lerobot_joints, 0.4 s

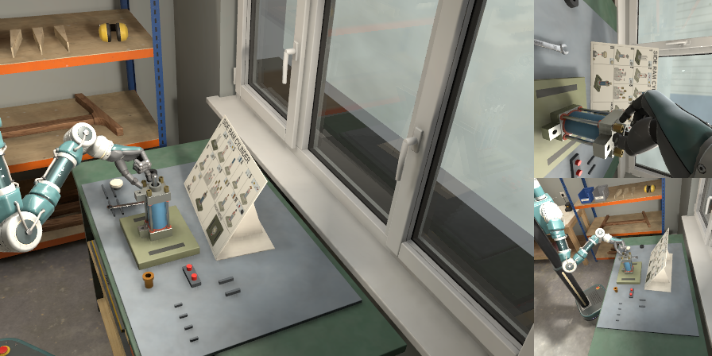R joints -16 21 5 127 -23 -79 -2, 384 -385 1002, -9 -68 -73, 99 -14 1, 11, tips 15 28 124, 15 65 125, 6 44 72, -10 40 66, -22 40 58. Torso joints 869. Base. Camera -697 -1204 1920, 77 31 -56, 40 -91 6
{"j1.pos": -15.9, "j2.pos": 20.8, "j3.pos": 5.1, "j4.pos": 127.3, "j5.pos": -22.9, "j6.pos": -79.2, "j7.pos": -1.9, "grip.pos": 12, "thumb_x.pos": 14.7, "thumb_y.pos": 28.4, "thumb_z.pos": 124.2, "index_x.pos": 15.0, "index_y.pos": 65.1, "index_z.pos": 125.3, "middle_x.pos": 6.3, "middle_y.pos": 44.0, "middle_z.pos": 72.3, "ring_x.pos": -9.6, "ring_y.pos": 40.4, "ring_z.pos": 65.7, "little_x.pos": -21.6, "little_y.pos": 39.5, "little_z.pos": 58.5, "t1.pos": 868.8, "forward.pos": 0.0, "left.pos": 0.0, "turn_left.pos": 0.0}

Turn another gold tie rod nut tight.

{"j1.pos": -26.6, "j2.pos": 29.9, "j3.pos": 9.8, "j4.pos": 130.5, "j5.pos": -7.7, "j6.pos": -64.3, "j7.pos": -7.6, "grip.pos": 12, "thumb_x.pos": 14.8, "thumb_y.pos": 27.8, "thumb_z.pos": 124.3, "index_x.pos": 14.8, "index_y.pos": 64.8, "index_z.pos": 125.2, "middle_x.pos": 6.5, "middle_y.pos": 43.9, "middle_z.pos": 74.3, "ring_x.pos": -9.6, "ring_y.pos": 40.4, "ring_z.pos": 66.2, "little_x.pos": -21.4, "little_y.pos": 39.5, "little_z.pos": 58.6, "t1.pos": 868.8, "forward.pos": -0.1, "left.pos": 0.0, "turn_left.pos": 0.0}
